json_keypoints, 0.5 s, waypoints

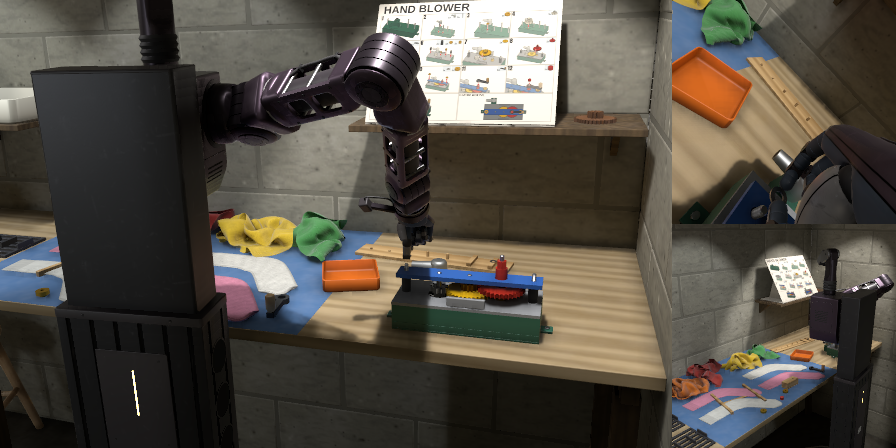R 176 -417 122, 1 -1 -100, 100 -1 1, 5, tips 15 26 90, 15 50 91, 5 38 52, -8 35 47, -18 36 43. Base. Camera -1077 -582 579, 93 23 -29, 23 -97 -4
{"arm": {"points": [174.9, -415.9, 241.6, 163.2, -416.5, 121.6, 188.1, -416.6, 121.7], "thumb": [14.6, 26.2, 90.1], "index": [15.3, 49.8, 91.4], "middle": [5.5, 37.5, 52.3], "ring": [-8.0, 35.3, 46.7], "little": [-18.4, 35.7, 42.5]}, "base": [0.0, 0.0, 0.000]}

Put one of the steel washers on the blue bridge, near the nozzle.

{"arm": {"points": [166.4, -414.3, 235.9, 156.9, -414.3, 115.9, 176.9, -414.3, 115.9], "thumb": [15.0, 31.2, 87.7], "index": [16.2, 45.1, 89.7], "middle": [5.5, 37.6, 52.2], "ring": [-8.1, 35.4, 46.6], "little": [-18.1, 35.7, 42.5]}, "base": [0.1, -0.1, 0.000]}
